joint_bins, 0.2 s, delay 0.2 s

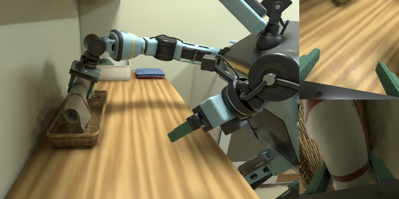R joints 132 16 -98 41 90 -74 -65, 770 -222 120, 35 -2 -94, 94 1 35, 64. L joints 142 79 -88 132 107 -60 -1, 443 227 205, 38 -56 -74, -83 -56 0, 104. Torso joints 302. Base. Camera 596 616 429, -13 -92 -37, -99 12 5

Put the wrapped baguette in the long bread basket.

128 127 128 127 128 128 128 133 128 128 128 128 128 128 128 241 128 128 128 128
